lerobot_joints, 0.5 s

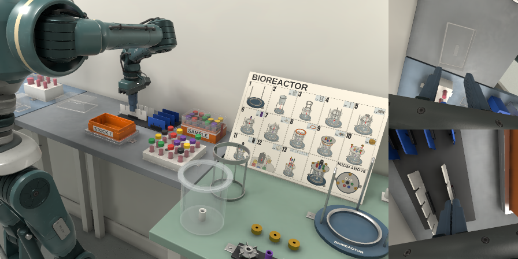R joints 86 17 -113 78 -89 65 -28, 498 -69 48, 0 0 -100, -100 1 0, 1. L joints 106 46 -112 101 -81 78 -28, 467 216 202, 0 0 -100, -99 -16 0, 40. Torso joints 486. Base. Camera -475 -871 578, 79 42 -44, 49 -87 5
{"right_j1.pos": 85.7, "right_j2.pos": 16.7, "right_j3.pos": -112.9, "right_j4.pos": 77.6, "right_j5.pos": -88.6, "right_j6.pos": 65.4, "right_j7.pos": -28.2, "right_grip.pos": 1, "left_j1.pos": 106.3, "left_j2.pos": 45.7, "left_j3.pos": -111.8, "left_j4.pos": 101.5, "left_j5.pos": -80.7, "left_j6.pos": 78.1, "left_j7.pos": -28.1, "left_grip.pos": 36, "t1.pos": 486.0, "forward.pos": 0.0, "left.pos": 0.0, "turn_left.pos": 0.0}

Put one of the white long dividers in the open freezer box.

{"right_j1.pos": 93.4, "right_j2.pos": 22.3, "right_j3.pos": -112.5, "right_j4.pos": 93.3, "right_j5.pos": -87.6, "right_j6.pos": 68.5, "right_j7.pos": -19.7, "right_grip.pos": 0, "left_j1.pos": 106.4, "left_j2.pos": 45.7, "left_j3.pos": -111.9, "left_j4.pos": 101.5, "left_j5.pos": -80.7, "left_j6.pos": 78.1, "left_j7.pos": -28.1, "left_grip.pos": 36, "t1.pos": 485.5, "forward.pos": 0.0, "left.pos": 0.0, "turn_left.pos": 0.0}
